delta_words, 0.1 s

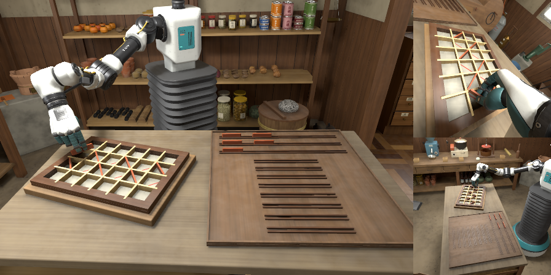R -411 466 776, 11 99 10, 47 4 -88, 0, tips 15 39 125, 22 55 125, 5 54 124, -9 38 59, -21 38 55. Base. Camera 531, -1 50 87, 100 3 0

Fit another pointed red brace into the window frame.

R left 1 down 6 tipaway 1 tipright 1 close 1t500514495i499494498m500495498r500500500l501500500 B500500500
